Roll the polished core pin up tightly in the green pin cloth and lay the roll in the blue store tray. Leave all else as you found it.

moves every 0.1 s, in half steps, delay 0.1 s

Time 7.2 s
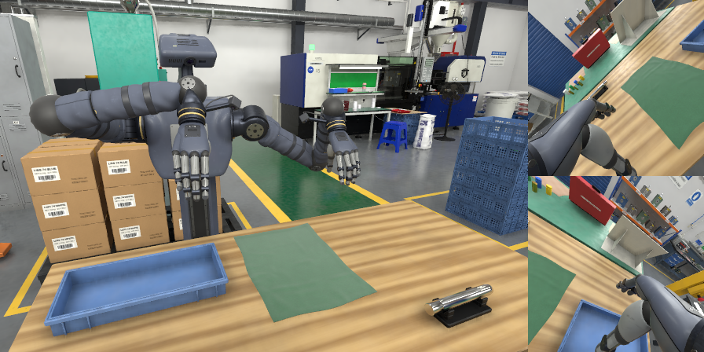C520 R463562401500600500519500402096t515488623i521606624m504606625r487607622l472604602e379526416 L554579468500600500481500598096t515512623i521394624m504394625r487393622l472396602e551589545

hold
R500496500 L500494500
R500482500e500482500 L500482500e500482500
R500466500e500466500 L500468500e498466500
R498454500e500456500 L498454500e500456500
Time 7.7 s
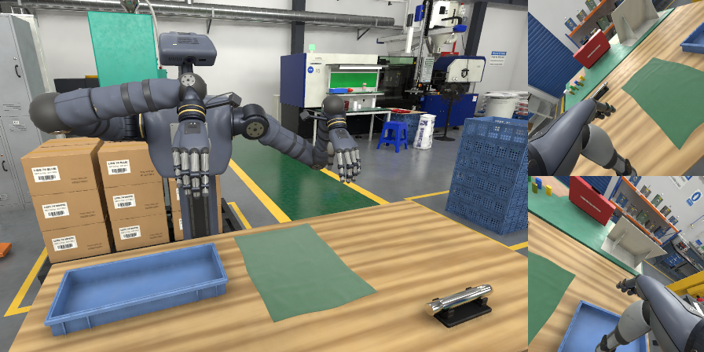C520 R463559401500600500519500402096t515488623i521606624m504606625r487607622l472604602e379524416 L554576468500600500481500598096t515512623i521394624m504394625r487393622l472396602e552587545

R498446500e500452502 L498446500e505450497
R500448500e500452502 L500448500e505452497
R500458500e500458500 L500458500e500460500
R500460500e500460500 L500460500e498460500
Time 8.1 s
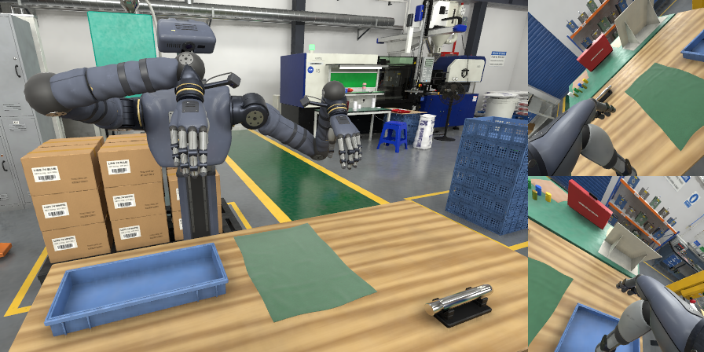C520 R463548401500600500519500402096t515488623i521606624m504606625r487607622l472604602e379514416 L554565468500600500481500598096t515512623i521394624m504394625r487393622l472396602e552577544

R500458500e500458500 L500458500e500458500
R498460500e500460500 L498460500e499460502
R498470500e500464498 L498470500e493466506
Re500480498 L500486500e493482504
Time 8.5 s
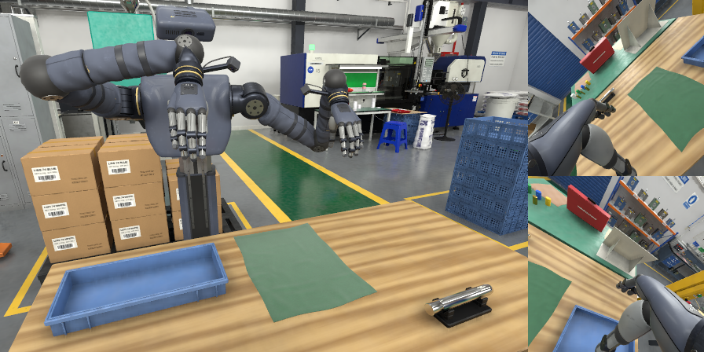C520 R463540401500600500519500402096t515488623i521606624m504606625r487607622l472604602e379505416 L554556468500600500481500598096t515512623i521394624m504394625r487393622l472396602e552568545

R500498500
hold
hold
hold
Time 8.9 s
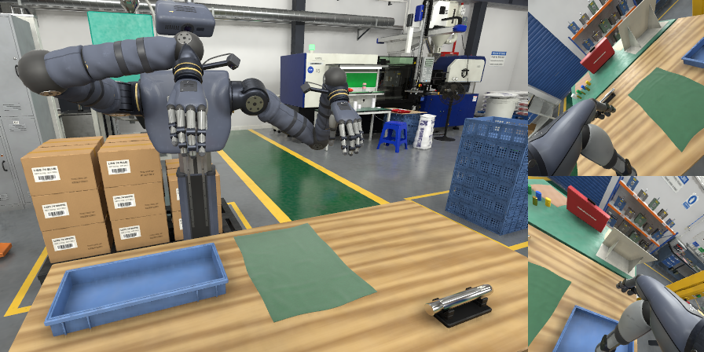C520 R463539401500600500519500402096t515488623i521606624m504606625r487607622l472604602e379503416 L554556468500600500481500598096t515512623i521394624m504394625r487393622l472396602e551566545

hold
Lr500501500
Li501500500m501500500r500518501l500505503
Li502500500r501547490l503533506
Li502500500m502500500r502562461l507560489
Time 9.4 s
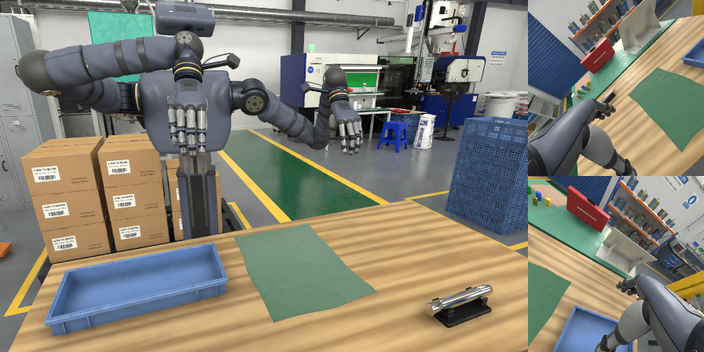C520 R463539401500600500519500402096t515488623i521606624m504606625r487607622l472604602e379503416 L554556468500600500481500598096t515512623i521394624m504394625r487399622l472397603e551566545

Lr502542450l507556459
Lr501515459l502527455
Ll501504471
Ll500498490
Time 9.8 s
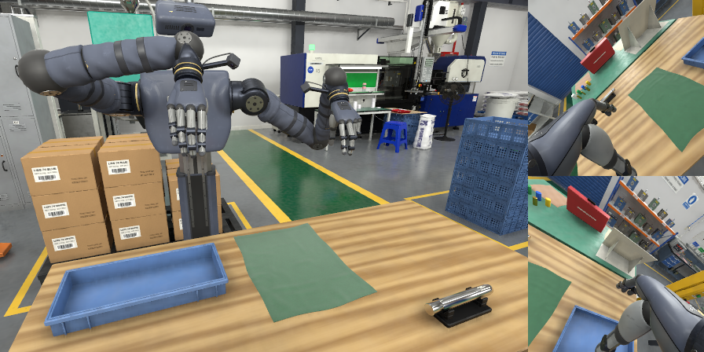C520 R463539401500600500519500402096t515488623i521606624m504606625r487607622l472604602e379503416 L554556468500600500481500598096t515512623i523394624m506394625r490460573l479463570e551566545

hold
B497500506
B492500517
B486500530
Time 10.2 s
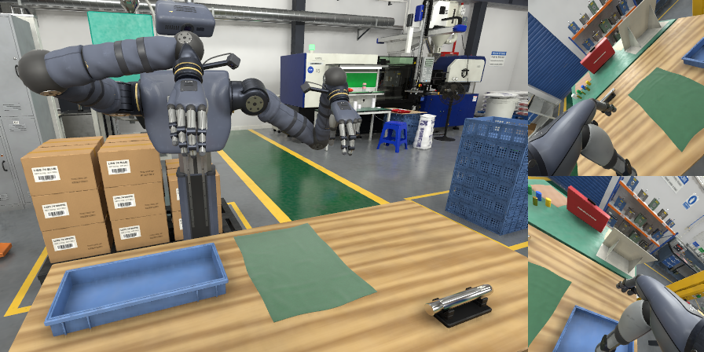C520 R464539401500600500519500402096t515488623i521606624m504606625r487607622l472604602e379503416 L554556469500600500481500598096t515512623i523394624m506394625r490459567l478461560e551566546

R502498508 L502498508 B480499542
L502498510 B474499554
R501498506 B470498562
R501498504 B467498568
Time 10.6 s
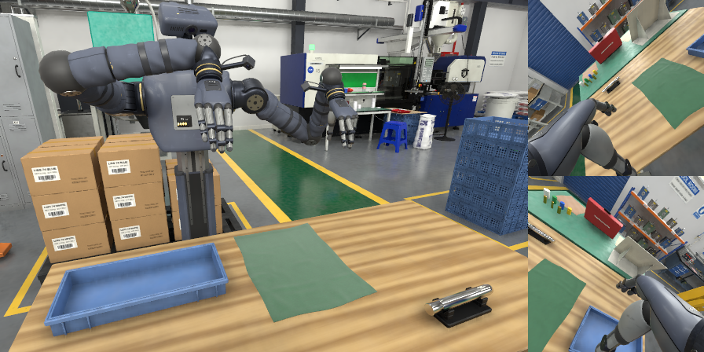C520 R476539415500600500531500405096t515488623i521606624m504606625r487607622l472604602e390503419 L558556492500600500469500595096t515512623i523394624m506394625r490459567l478461560e545566569

B464498572
R498498500 B463498575
L497500503 B463497577
B464497574
